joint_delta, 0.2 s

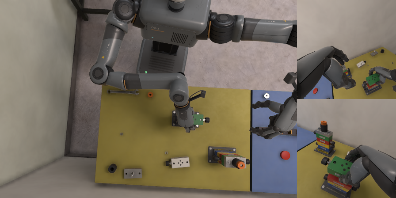R joints 77 28 -62 114 47 -81 97, 490 184 191, -5 38 -92, 99 16 1, 43, tips 17 17 124, 26 76 125, 6 76 124, -14 43 57. L joints 117 110 -75 90 -64 88 -151, 452 330 475, 5 -38 -93, -99 -14 0, 60, tips 17 -8 124, 27 -85 125, 6 -85 125, -13 -40 67. Torso joints 545. Base. Camera 518 -18 1126, -9 -2 -100, -20 98 0

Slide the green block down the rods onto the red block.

R479499481504473513506485t505540487i498479495m500480493r500500500 L501501501501500500501499t500500500i500500500m500500500r500500501 B500500500
